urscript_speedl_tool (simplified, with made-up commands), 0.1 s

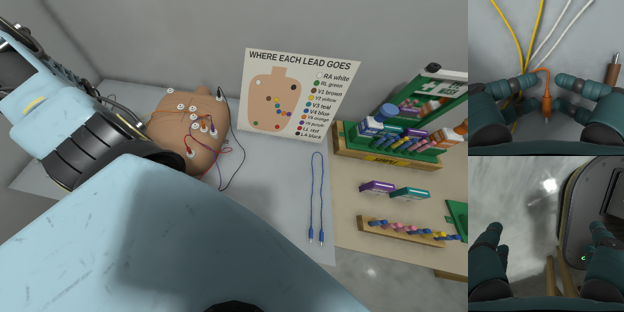R 159 930 -330, -3 100 -4, -80 0 60, 112, tips 19 -66 131, 19 66 131, -19 66 131, -19 -66 131. L -499 579 374, 3 96 -29, -99 0 -10, 18, tips 19 17 109, 19 -17 109, -19 -17 109, -19 17 109. Base. Head 40 62. Camera 1359, 0 88 47, 100 0 0

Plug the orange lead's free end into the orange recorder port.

right: speedl(in_tool([0.000, 0.000, 0.000, 0.00, 0.00, 0.00]), a=5)
right: rq_move(0)
right: set_thumb([0.000, 0.000, 0.000])
right: set_index([0.000, 0.000, 0.000])
right: set_middle([0.000, 0.000, 0.000])
right: set_ring([0.000, 0.000, 0.000])
left: speedl(in_tool([0.000, 0.000, 0.000, 0.00, 0.00, 0.00]), a=5)
left: rq_move(236)
left: set_thumb([0.000, 0.000, 0.000])
left: set_index([0.000, 0.000, 0.000])
left: set_middle([0.000, 0.000, 0.000])
left: set_ring([0.000, 0.000, 0.000])
set_base([0.000, 0.000, 0.00])
set_head([0.00, 0.00])
